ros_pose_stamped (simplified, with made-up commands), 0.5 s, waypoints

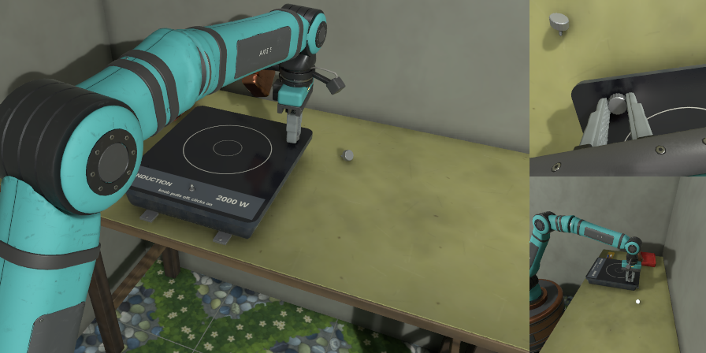R 868 234 79, 0 0 -100, -88 -47 0, 23. Base. Camera 175 -365 639, 57 56 -59, 71 -70 1
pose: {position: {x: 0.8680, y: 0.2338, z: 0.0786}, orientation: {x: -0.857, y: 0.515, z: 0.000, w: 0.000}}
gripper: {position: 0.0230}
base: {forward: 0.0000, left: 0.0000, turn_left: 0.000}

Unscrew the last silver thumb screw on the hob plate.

pose: {position: {x: 0.8682, y: 0.2339, z: 0.0780}, orientation: {x: -1.000, y: -0.012, z: 0.001, w: -0.001}}
gripper: {position: 0.0004}
